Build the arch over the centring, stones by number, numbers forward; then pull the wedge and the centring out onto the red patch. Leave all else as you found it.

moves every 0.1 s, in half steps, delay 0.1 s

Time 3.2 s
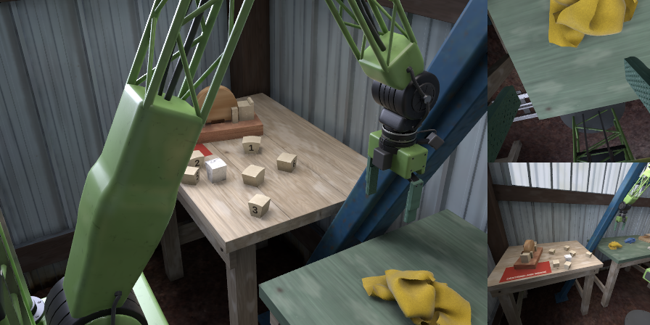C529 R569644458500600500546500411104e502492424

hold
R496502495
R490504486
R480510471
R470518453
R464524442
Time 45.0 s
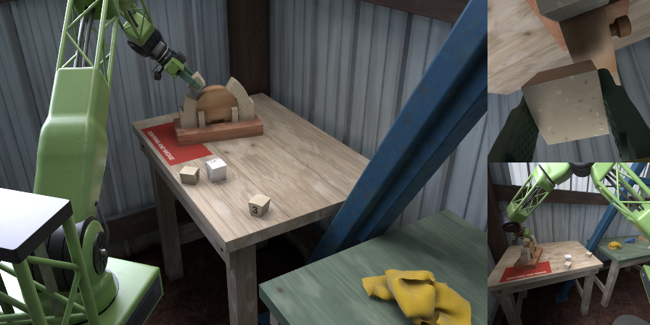C529 R454654668571570512483500599050e409541568

R491530525500486496500
R497516508
hold
R501500498
hold
hold
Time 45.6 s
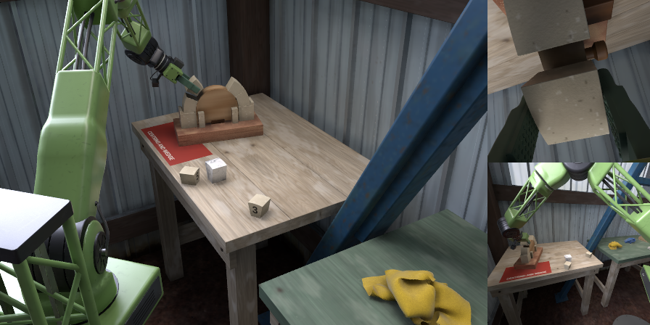C529 R453658671571568516477500597050e408544570

hold
hold
R503500499
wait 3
R498502499501500498500
R497508501
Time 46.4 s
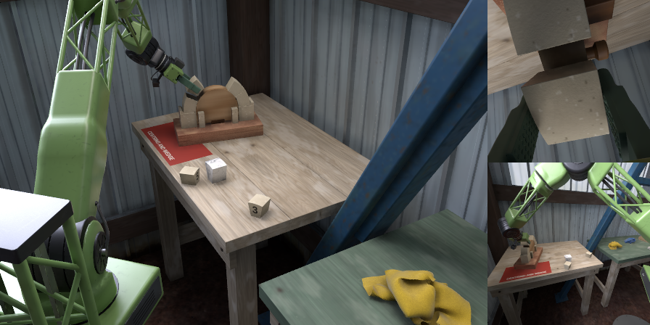C529 R453658671571568516477500597050e408544570

R497514501
R500518500502500501500
R498516499
R498512499
R497508501
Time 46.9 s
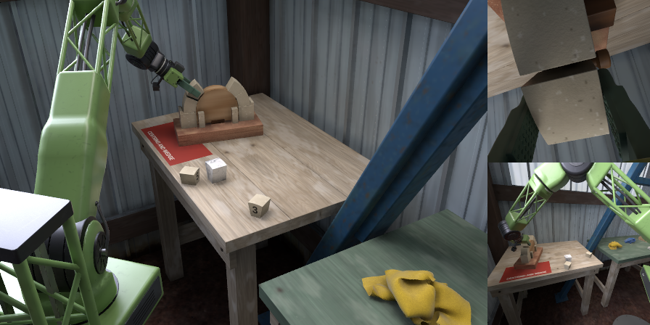C529 R453662671571568517477499597050e408546572

R500504500
hold
hold
hold
R500500500500500500521
R498498499
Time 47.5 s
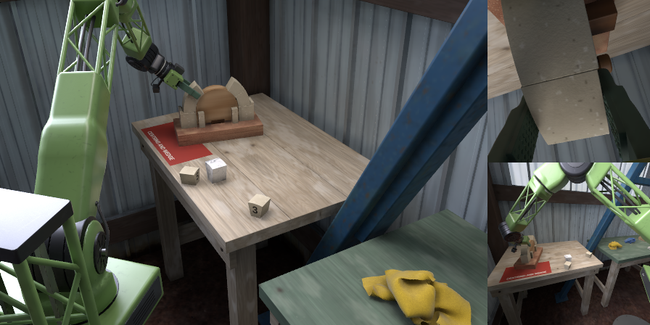C529 R453663671571568517477499597050e408546572

R494490498
R488482497
R481468493
R476456490
R474444486500504500500
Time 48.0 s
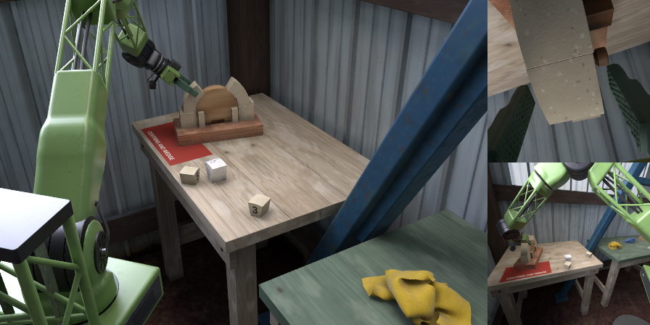C529 R449657670571568517477499597071e405542569

R472440480499508502500
R476448471500514504500
R486462458499522509500
R496490439500536512500
R502516421499548516500
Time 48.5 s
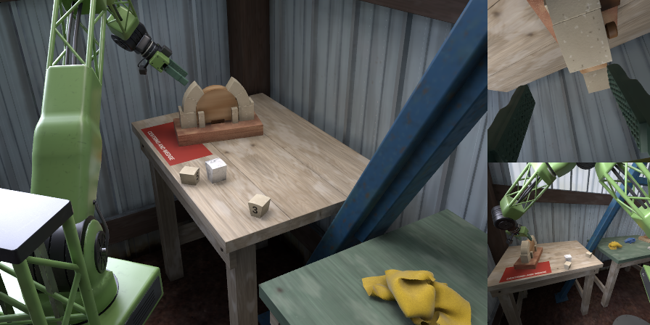C529 R444646660569572505495498600071e403534562

R504536408500558519500
R507546398503566521505
R507554396505570522500
R506556397508572521507
R504556401511574521500
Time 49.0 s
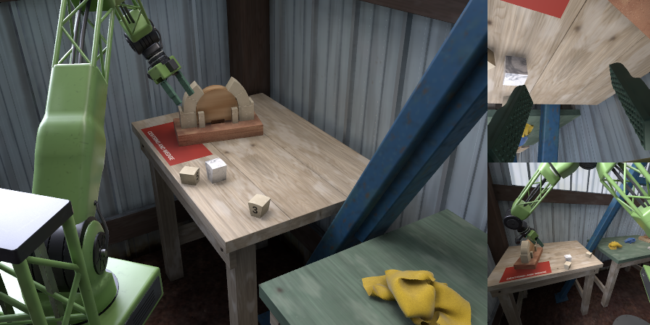C529 R445658634547584473551498586078e412532561

R504554403513574520500
R506554407515574517500
R505552409518574513500
R507550410521574511500
R510550409521572508500
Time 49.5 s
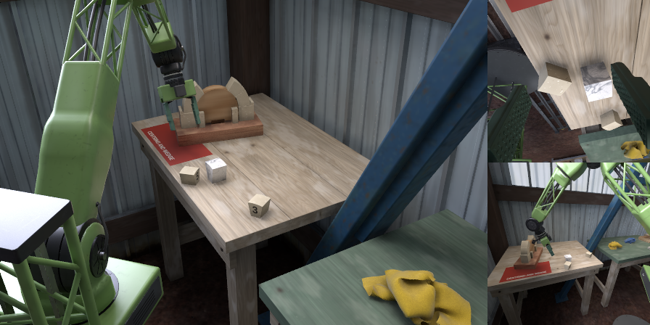C529 R446672609514594467594498534078e426526554

R513552409520570506500
R512552413519568503500
R511546422518558502500
R510544440513544501500
R507534459509528501500
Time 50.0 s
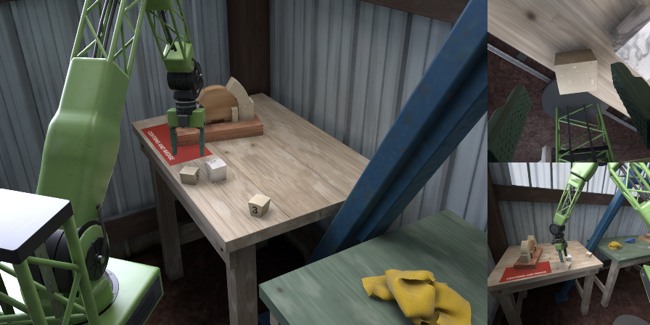C529 R449685588496598481598500478078e438522546

R503524476504514500500
R500512488500506500500
hold
R500500500500500500500
R500498500
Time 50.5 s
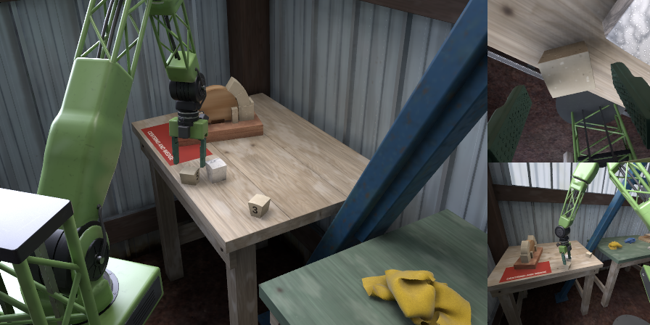C529 R449689585495598483596500471078e439522547

R500500500
R500510500
R500520500
R499534497
R499544494501500498493
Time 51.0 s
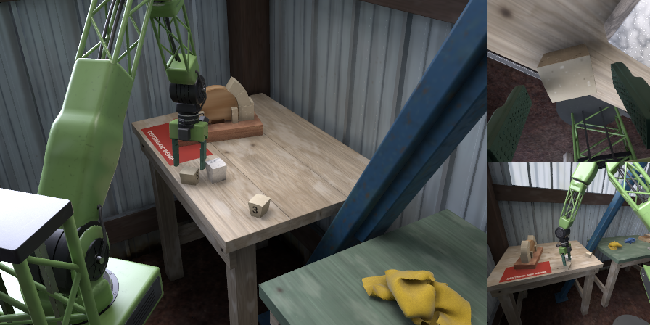C529 R449692584495598483596500472078e440525549

R499546494
R499540494500500500489
R498530496
R499520497500500500473
hold
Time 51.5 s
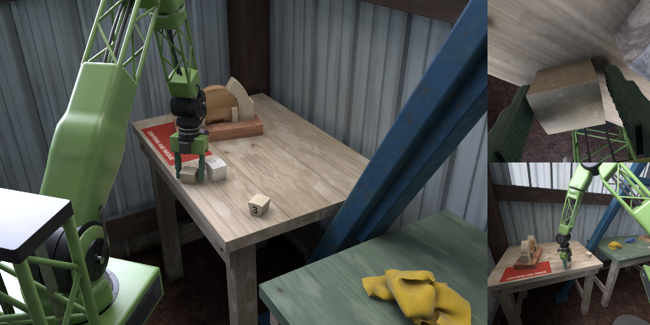C529 R449702583495599483596500472059e441531555

R500502500
hold
hold
R500492500
R501480503500498500500
R497464512499492502500
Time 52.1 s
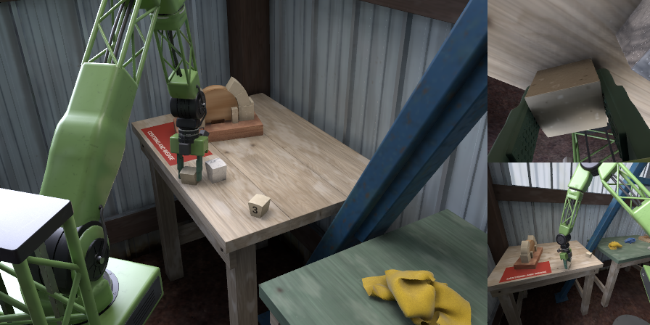C529 R449701583495599483596500472050e441530554

R496452526497482501500
R493442545493468500500
R493434564491454499500
R499430584488442500500
R505428598487432499500
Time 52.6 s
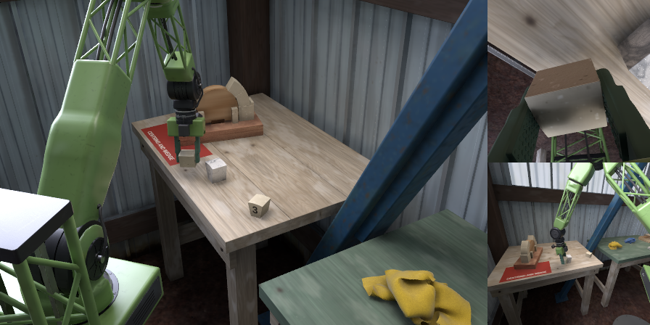C529 R448687595501597478600499500050e434525552

R518428603486426496500
R528426602487422494500
R536426601488420493500
R540428601489420488500
R543430605491422487500
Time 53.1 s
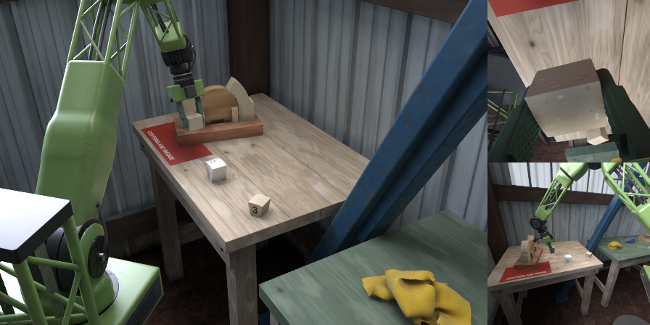C529 R455667622523594473576500565050e426528556

R542432609492422486500
R536438615495422485500
R525448622495422485500
R513464622498428485500
R500482616501436487500
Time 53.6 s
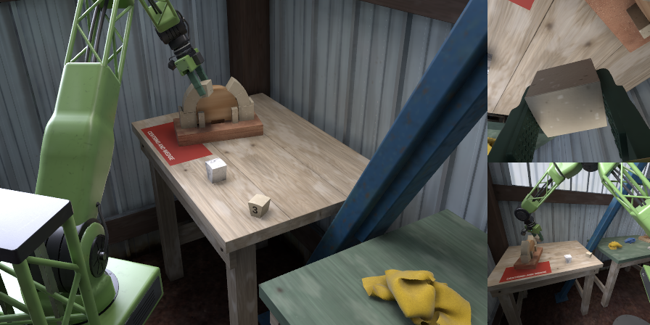C529 R464650652547588492515501599050e422533561

R489500597502448489500
R484512575503460492500
R485522550503476495500
R490520524502488497500
R495512508
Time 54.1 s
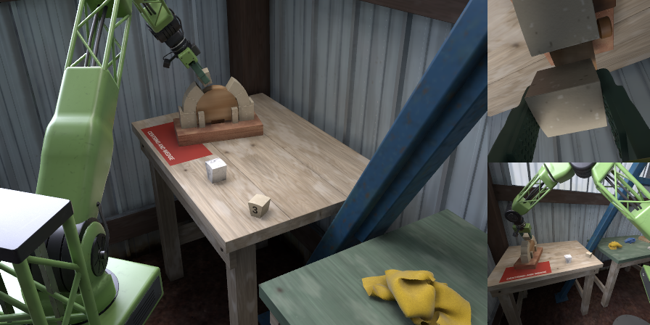C529 R461651672553584512478500598050e419539566

hold
hold
hold
R500506500501500503500
R500512500
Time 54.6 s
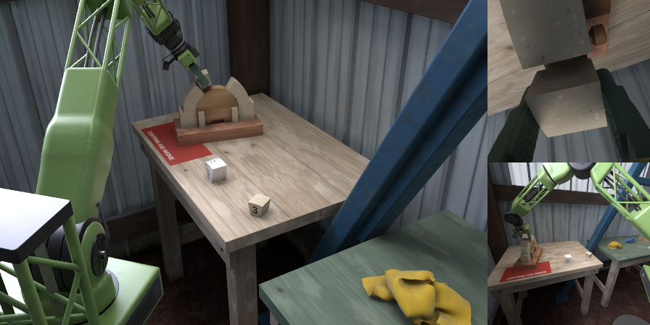C529 R461653673553584513477500597050e419540567

R500516500499498502500
R498518499
R498516499
R498514499
R498508499
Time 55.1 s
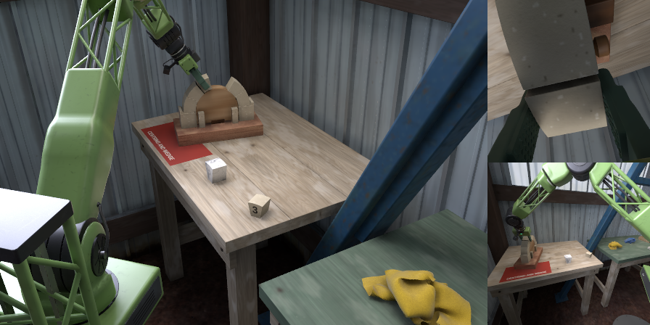C529 R460657673552584512476500597050e419542568

R500504500
hold
hold
R500500500
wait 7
R500500500500500500521
hold
R503502499
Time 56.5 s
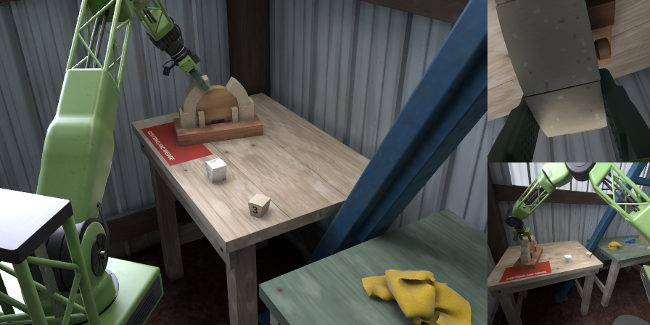C529 R460658673552584513476500597055e419542568

hold
R500500500
R494490498
R492480497
R488468497
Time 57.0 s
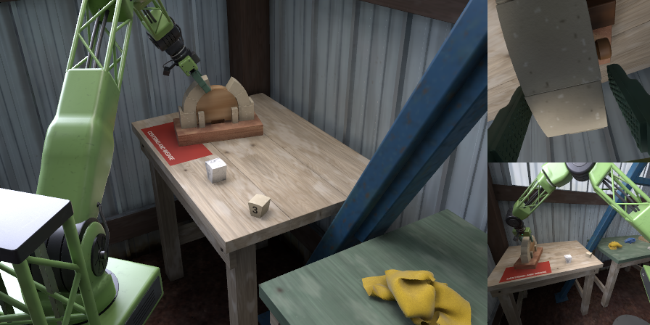C529 R460657673552584513476500597071e419541567

R484462495
R481458493
R483458489
R488464478
R495474459501504503500
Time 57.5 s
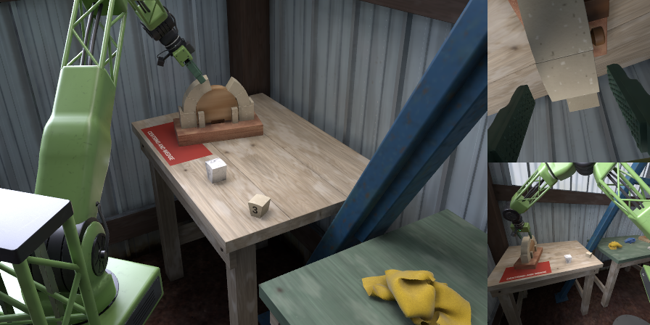C529 R456646671552584513476500597071e416534562

R505486432500508504500
R515496408500510504500
R524506390498514506500
R529514379497518508500
R533520377498520511500
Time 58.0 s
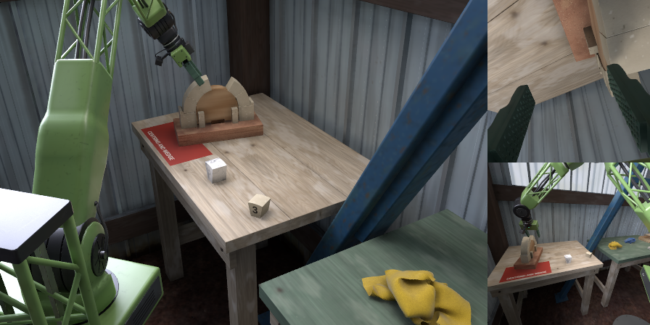C529 R459645648550586508485499599071e419521549

R534522375497520512500
R537524374497522512500
R536526376498522511503
R537528377500524512500
R539530378500524512505
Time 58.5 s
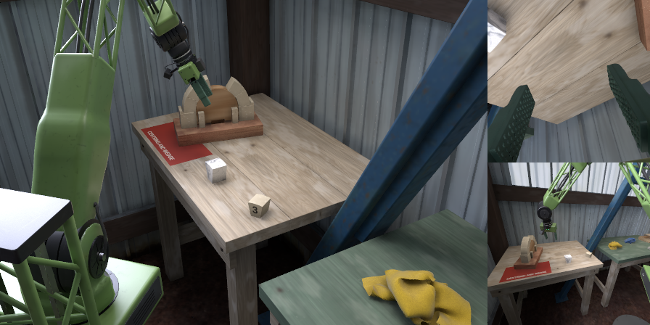C529 R468651615542591499504499600074e428510535

R542532380500524512500
R541534382500522512500
R543536383501522513500
R544538386501524513500
R546540390501524513500
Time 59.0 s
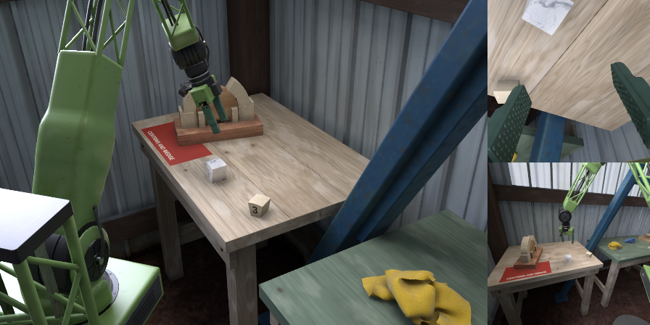C529 R479660583530595493525499597079e440505524

R548542391503522511500
R549546392504520509500
R551550397502520508500
R553558405502518508500
R553562415502516508500
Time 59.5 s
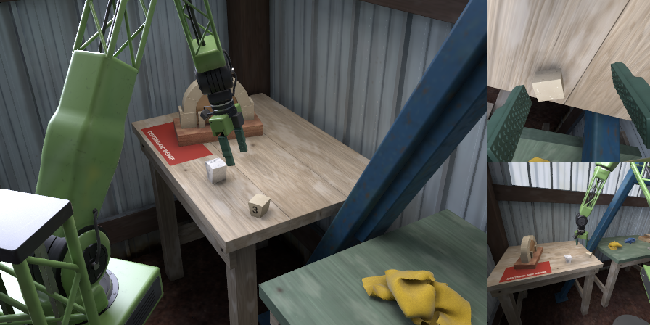C529 R492673554520598491544499590079e458506518

R548562428501512506500
R539558446501508503500
R525546468
R517530485500502500500
R508514495
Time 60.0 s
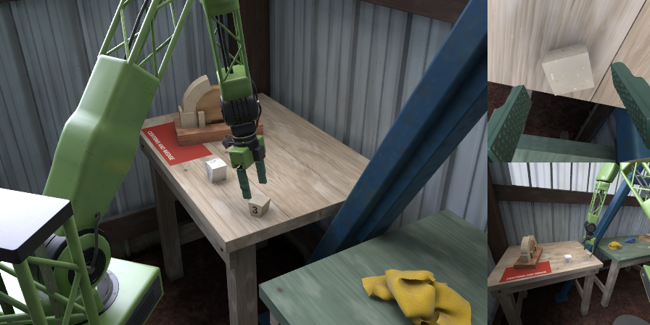C529 R502687539515598491551500586079e474514520

R503504499
hold
R500500500
hold
R500502500
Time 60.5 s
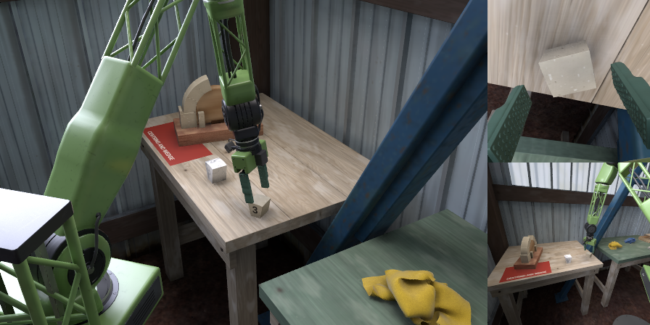C529 R502689539515598491551500586079e474515520

R500510500
R500522500502500501500
R502536501
R506544499500500500493
R506546499
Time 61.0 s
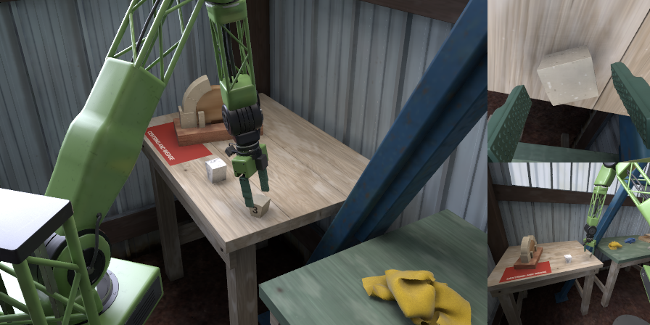C529 R503694539515599492551500586079e479520525

R505540496500500500490
R505528496
R504518498500500500472
hold
hold
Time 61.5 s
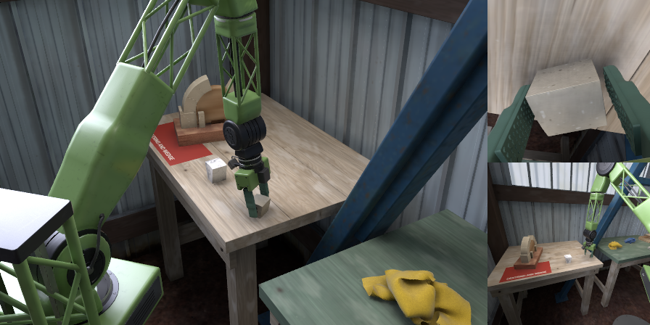C529 R504702538515599491551500586053e483526529

hold
R500498500
R500490500
R499480502500502500500
R499470509500506500500
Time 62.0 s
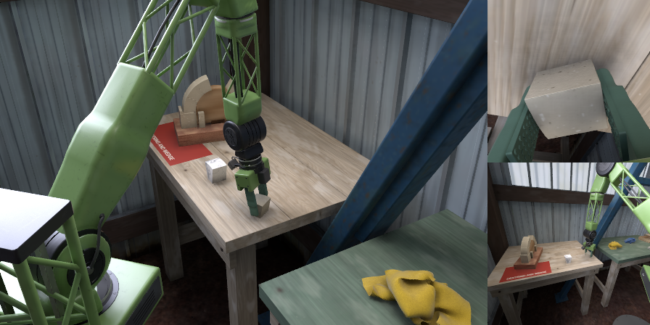C529 R504701538515599491551500586050e482524528

R501464517499510497500
R502462530498516496500
R500462540498522496500
R501462558497530498500
R502460579496540495500
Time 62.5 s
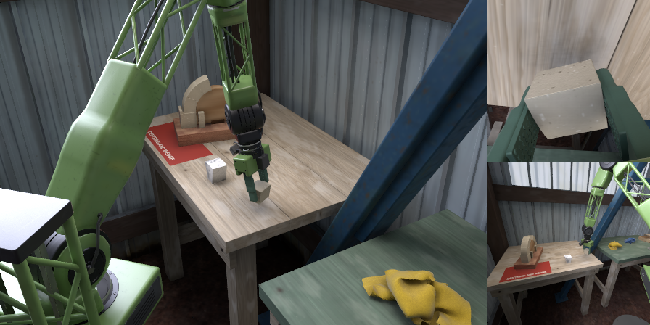C529 R504692546516598488563500577050e474519527

R498458598494548494500
R493456609492554495500
R489456611492558495500
R483456613492560495500
R477456611490562496500
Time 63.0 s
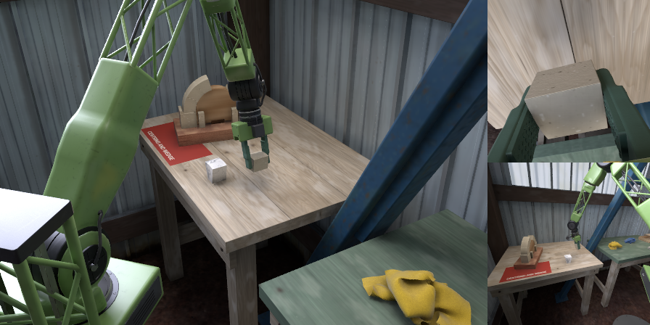C529 R503680573511596474592500539050e465522537

R473456611491562499500
R471458609491562499500
R467456609490562501500
R464458610489564503500
R462458609489564503500
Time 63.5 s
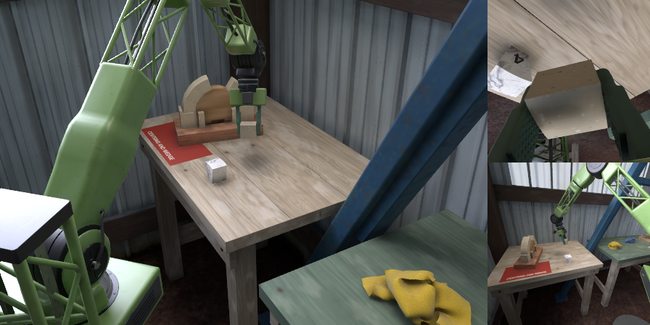C529 R495668603493593464598500481050e463533550

R461458610491562504500
R460458612491562506500
R460462616493562507500
R460464619493562507500
R461466622495560508500
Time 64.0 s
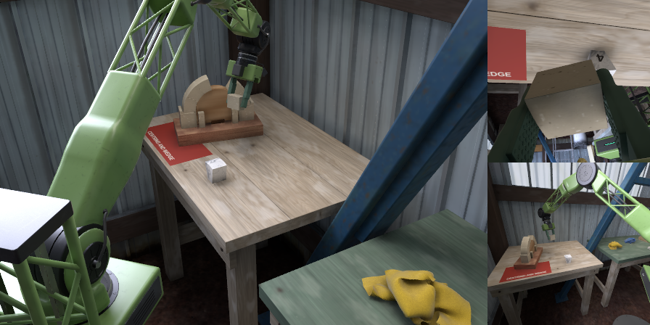C529 R484657634468589467572500430050e464548562

R463470623495558508500
R466478621497552508500
R470486616497546508500
R478496599498536506500
R485508580500526504500
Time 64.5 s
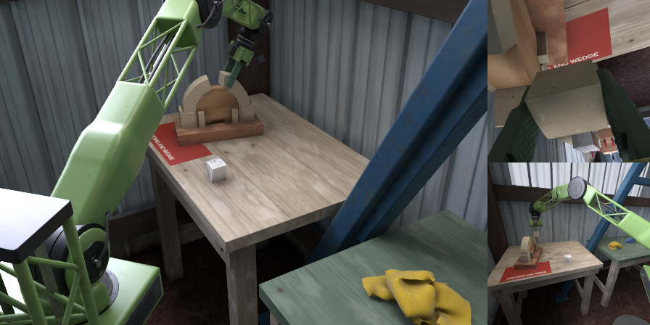C529 R475650665450585482532499405050e465568574

R492512554501516503500
R499516532
R501512513
hold
hold
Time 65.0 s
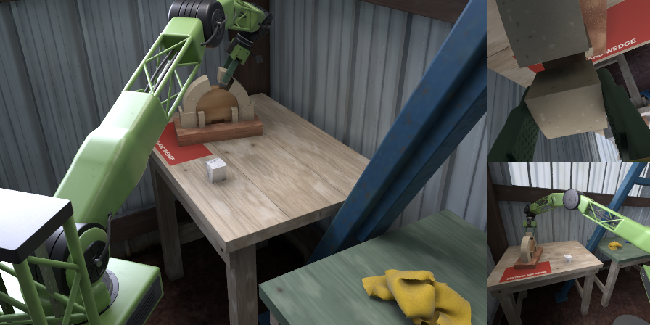C529 R473652676447584487523500403050e465576579

hold
R502500501
hold
hold
R500506500
R502512501
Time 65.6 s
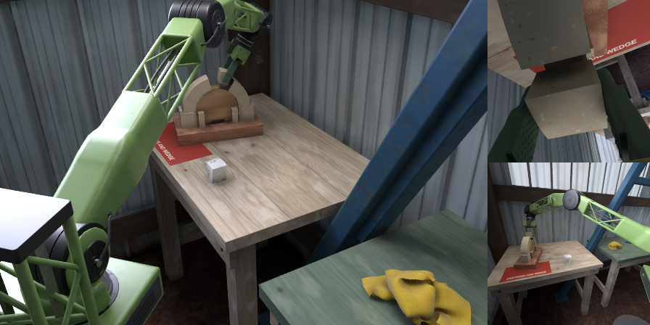C529 R473653676447584487523500403050e465577579

R502516501501500498500
R502516501
R502514501
R503514502
R502508501
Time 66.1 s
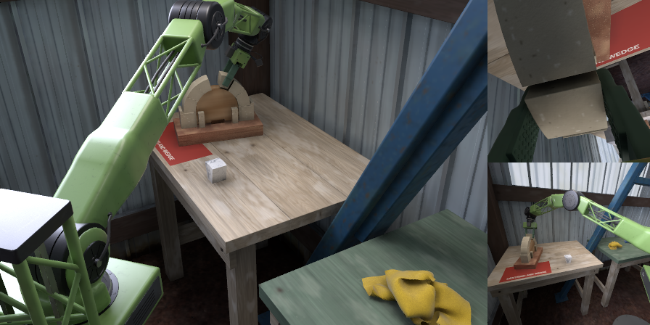C529 R474657676448584488523500403050e466578579

R500502500
hold
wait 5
R497498501
hold
hold
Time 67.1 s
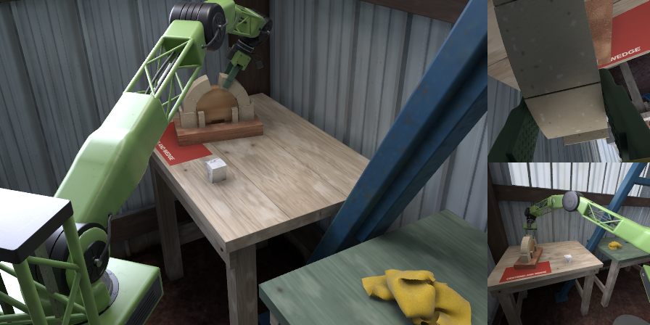C529 R473658677448584488523500403050e465578579

hold
R500500500500500500521
R499498502
R503490502
R506482502
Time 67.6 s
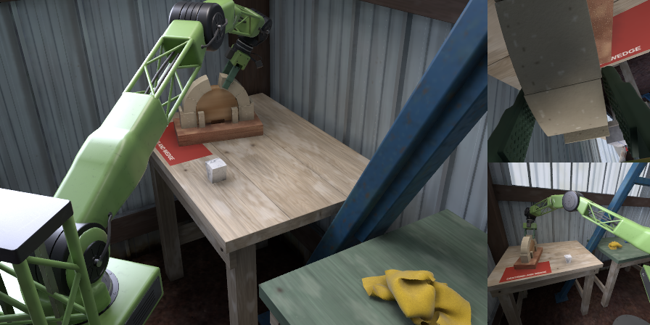C529 R473657677448584488523500403071e465579580

R513468499500502500500
R515458495501504498500
R517450487502508494500
R513448480503512492500
R506452468501518491500
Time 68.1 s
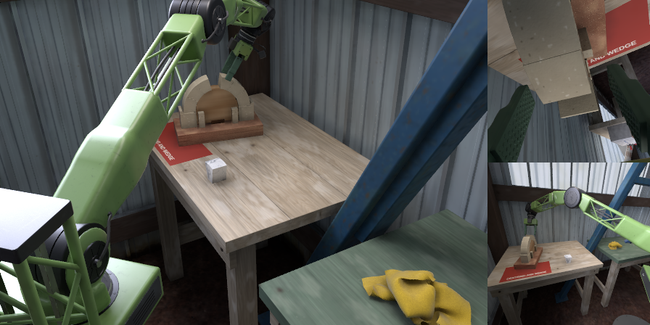C529 R477646674450586492518501402071e466569575

R502464459500520488500
R497478453501522487500
R493490448501522487500
R490504444500522486500
R491512443500524486500
